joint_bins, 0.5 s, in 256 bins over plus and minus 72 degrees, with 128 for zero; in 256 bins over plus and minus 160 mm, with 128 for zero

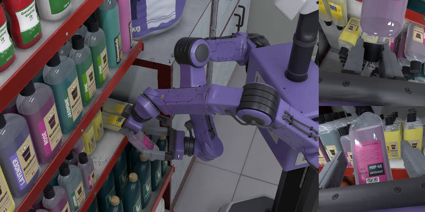R joints 117 -13 34 117 -13 143 104, 499 -92 137, 94 -34 8, -34 -94 0, 94. L joints 137 -6 41 82 -10 -34 19, 564 -117 202, 32 -44 -84, 57 80 -20, 29. Torso joints 683. Camera 736 945 1305, -19 -70 -69, -96 27 -1

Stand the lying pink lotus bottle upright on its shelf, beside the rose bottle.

131 119 131 136 130 142 128 255 115 140 132 132 105 164 95 2 128
